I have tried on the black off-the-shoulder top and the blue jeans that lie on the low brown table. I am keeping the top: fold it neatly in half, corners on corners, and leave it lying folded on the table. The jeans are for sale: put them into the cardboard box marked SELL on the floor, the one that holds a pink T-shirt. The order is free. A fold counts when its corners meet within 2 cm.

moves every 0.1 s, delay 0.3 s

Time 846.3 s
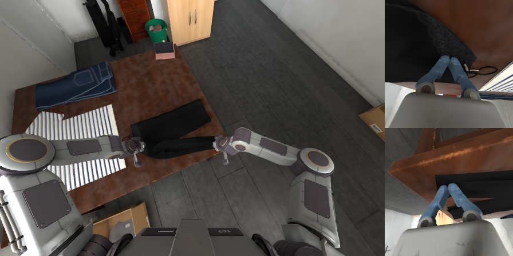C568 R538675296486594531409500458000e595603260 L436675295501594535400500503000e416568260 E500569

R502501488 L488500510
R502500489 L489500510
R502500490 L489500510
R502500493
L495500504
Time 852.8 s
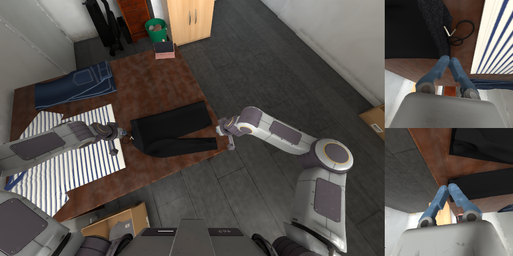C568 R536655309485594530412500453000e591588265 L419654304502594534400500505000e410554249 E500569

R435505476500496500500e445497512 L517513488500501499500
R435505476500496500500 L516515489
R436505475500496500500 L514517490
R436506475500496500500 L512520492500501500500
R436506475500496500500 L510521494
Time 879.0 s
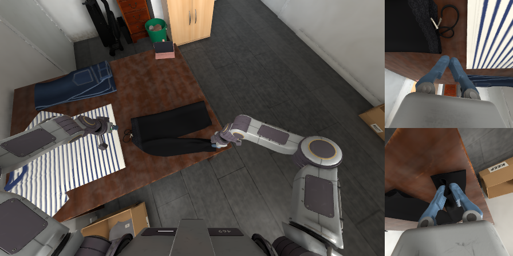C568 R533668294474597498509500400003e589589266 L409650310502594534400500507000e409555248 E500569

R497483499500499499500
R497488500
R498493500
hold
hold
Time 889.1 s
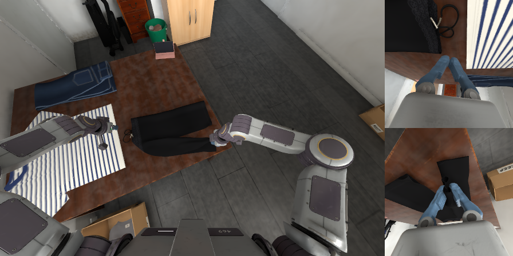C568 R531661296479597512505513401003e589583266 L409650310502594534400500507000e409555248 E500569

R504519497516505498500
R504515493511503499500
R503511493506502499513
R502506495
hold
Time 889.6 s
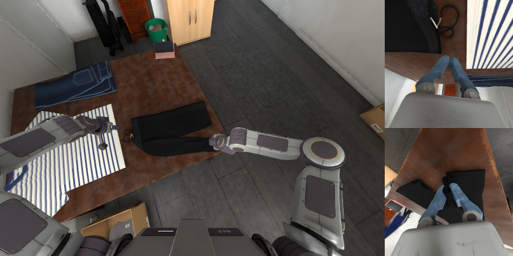C568 R533669299484591539497539408003e591589265 L409650310502594534400500507000e409555248 E500569

hold
hold
hold
R502500500500500500510
R514499498
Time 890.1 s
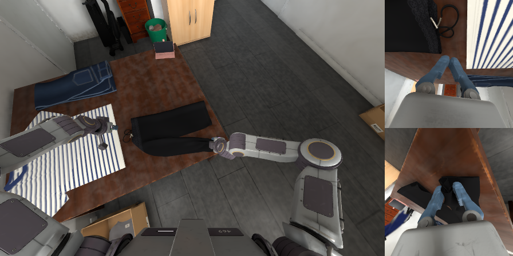C568 R534671297485589543496543410016e591591265 L409650310502594534400500507000e409555248 E500569

R529498496500500500510e528499483
R544494495
R552491496499501501500
R544485498497505504500
R531481501494510507500
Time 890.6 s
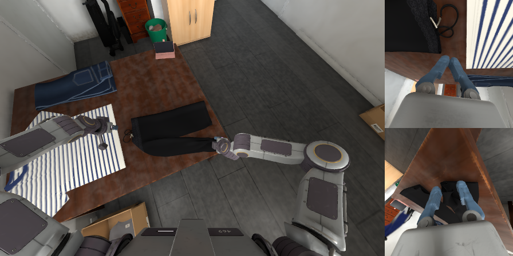C568 R539671297485589543496543410030e595591263 L408650310502594534400500507000e409555248 E500569

R519478503492515510500
R514477505490517511500
R513476505489518511500
R514476505489518510500
R513476505489518510500
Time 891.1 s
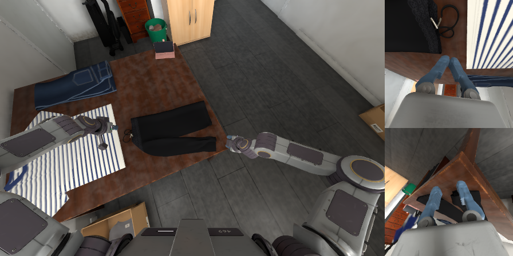C568 R553664297483590539483536408030e608587252 L409650310502594534400500507000e409555248 E500569

R513476505489518509500
R511478504489518509500
R510481503489518509500
R508486502489519508500
R505490501489518508500e501500499
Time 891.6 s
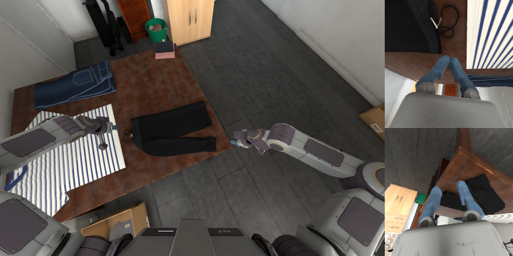C568 R559655298478593530456518412030e612582248 L409650310502594534400500507000e409555248 E500569

R503494501491513505500
R501497501495507503500
hold
hold
hold
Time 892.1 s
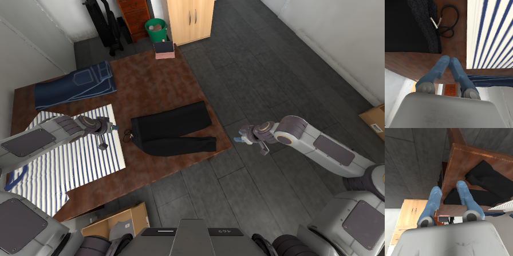C568 R561650299475594522436501423030e612581247 L409650310502594534400500507000e409555248 E500569

R497502499506497498500
R493504498512493495500
R487507495517490493500
R483508493519490492497
R480509492519490491500
R479510492519490490500
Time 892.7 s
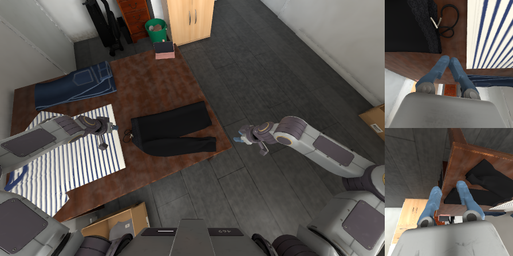C568 R561650299476593526437505422030e613581247 L409650310502594534400500507000e409555248 E500569

R478510492519490489500
R478510492519490489500
R478509491519490488500
R479510491518491487500
R479510491518492487497e475516524
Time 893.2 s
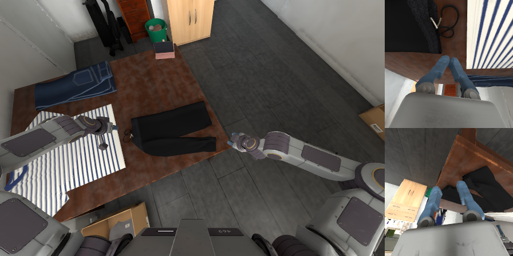C568 R553654296482587546451533419030e611584249 L409650310502594534400500507000e409555248 E500569

R479510491518492486500e469519527
R479510491517492485500e460525530
R478510493517492485500e453538526
R478510496517493486500e463570508
R481512499516494487497e475580490
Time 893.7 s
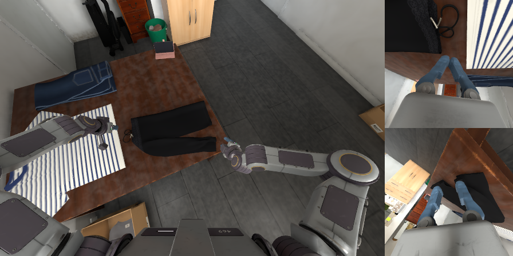C568 R545658293490575565469560426026e603589257 L409650310502594534400500507000e409555248 E500569

R487516502514496486500e481565487
R492519505514497486500e478535496
R495518508511497488500e474508509
R497516509e473489517
R499512509e476480518
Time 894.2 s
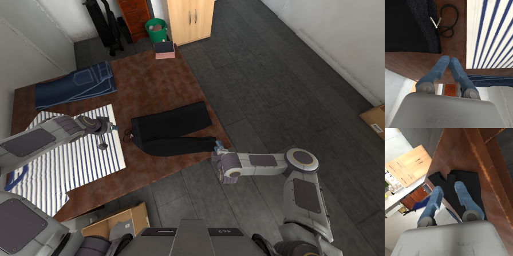C568 R537663291496561579490579439023e590611260 L409650310502594534400500507000e409555248 E500569

R502509507e481479514
R502505505e488485509
R502503503500501499500e495493504
Re499498501
hold
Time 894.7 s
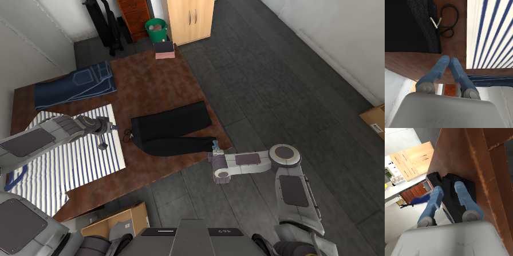C568 R535668294500553585500585447023e580609265 L409650310502594534400500507000e409555248 E500569

R500500500500500500500
hold
hold
hold
R499501503
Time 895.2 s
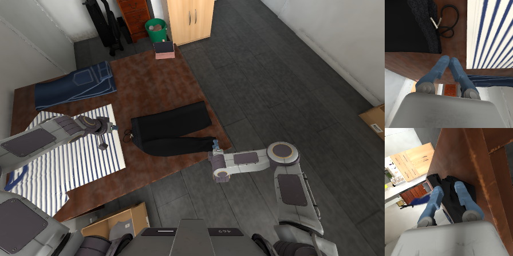C568 R536670295501553585500585447023e579607266 L409650310502594534400500507000e409555248 E500569

R499501506
R499501510
R500500514
R501500515
R501500515500500500491
R501501509
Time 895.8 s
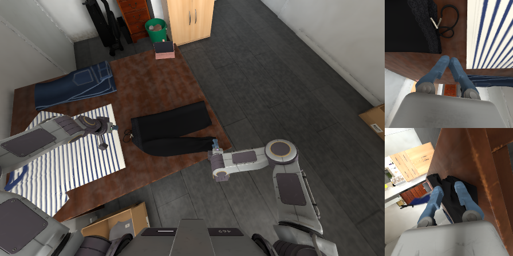C568 R535670296500553585500585447023e576604268 L409650310502594534400500507000e409555248 E500569

R501502504499500500487
R500504499
R500505498499500500495
R500505497500500500492
R500504497
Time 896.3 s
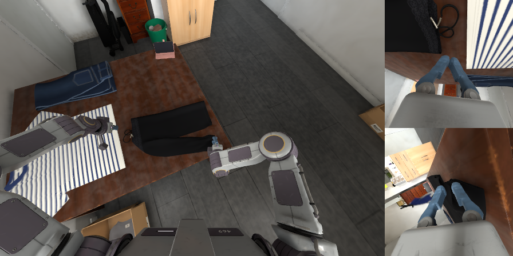C568 R535670301500553585500585447008e569595272 L409650310502594534400500507000e409555248 E500569

hold
hold
R500501500
hold
hold
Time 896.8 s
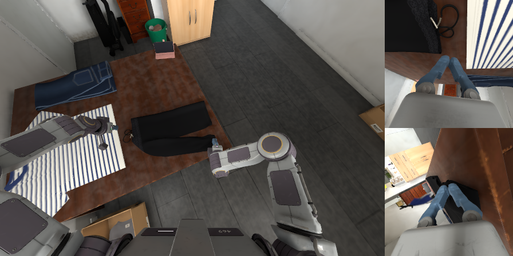C568 R536672300500553585500585447000e568596271 L409650310502594534400500507000e409555248 E500569

hold
R500499496
R500498493
R499498489
R500498487
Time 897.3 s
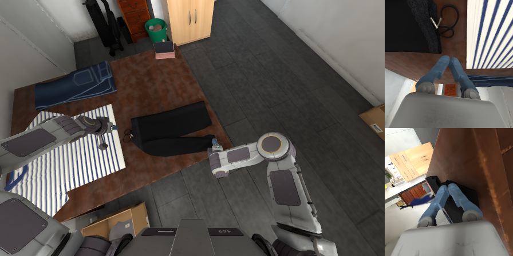C568 R536672300500553585500585447000e568596272 L409650310502594534400500507000e409555248 E500569

R500499487e524524489
R501499489e522520490
hold
hold
hold
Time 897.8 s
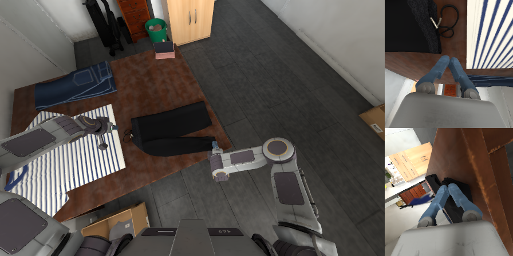C568 R535671296500553585500585447000e574603269 L409650310502594534400500507000e409555248 E500569

hold
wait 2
R500501496
R501501492
R502501488
R503501486e516513489
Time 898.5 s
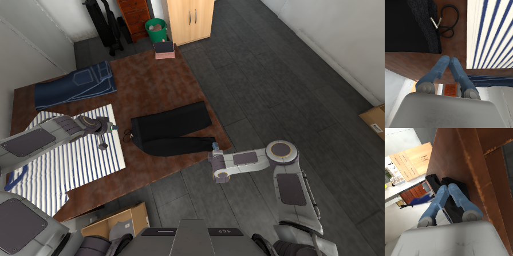C568 R536671294500553585500585447000e578606267 L409650310502594534400500507000e409555248 E500569

R503501486e514512490
R502501486e512511490
R502502488e507509492
R502502490e505507494
R501501494e503504496
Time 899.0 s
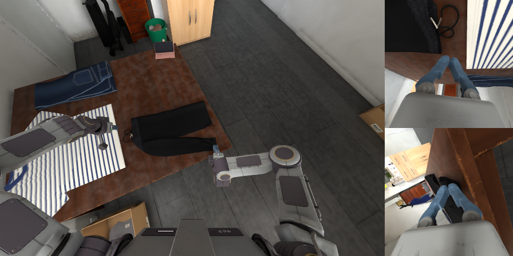C568 R536671290500553585500585447000e583611264 L409650310502594534400500507000e409555248 E500569

Re502502498
hold
hold
hold
R500498501500501500512
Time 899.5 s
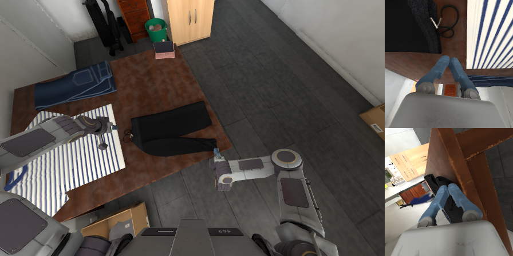C568 R537672287500553585500585447000e585613262 L409650310502594534400500507000e409555248 E500569

R500496502500501500514
R500494498
R500492494500500500515
R499485494
R497477501500500500506
